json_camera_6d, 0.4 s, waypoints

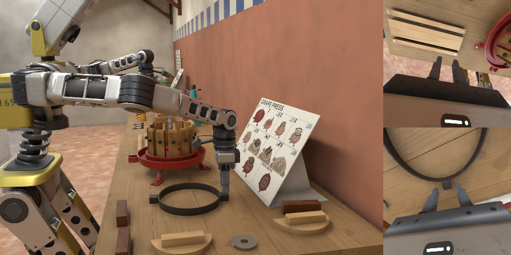R 102 179 1008, 3 97 22, -1 -22 98, 42. L -199 -110 1494, 2 98 22, 15 21 -97, 26. Base. Camera 445, -3 -98 -22
{"right": {"position": [0.102, 0.179, 1.008], "rotation": [-0.999, 0.035, -0.006, -0.013, -0.220, 0.975], "gripper": 0.042}, "left": {"position": [-0.199, -0.110, 1.494], "rotation": [0.989, -0.056, 0.138, 0.147, 0.215, -0.966], "gripper": 0.026}, "base": [0.000, 0.000, 0.000]}

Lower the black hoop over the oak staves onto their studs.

{"right": {"position": [0.102, 0.208, 1.014], "rotation": [-1.000, 0.030, -0.008, -0.015, -0.216, 0.976], "gripper": 0.042}, "left": {"position": [-0.199, -0.110, 1.494], "rotation": [0.989, -0.056, 0.138, 0.147, 0.215, -0.966], "gripper": 0.026}, "base": [0.000, 0.000, 0.000]}
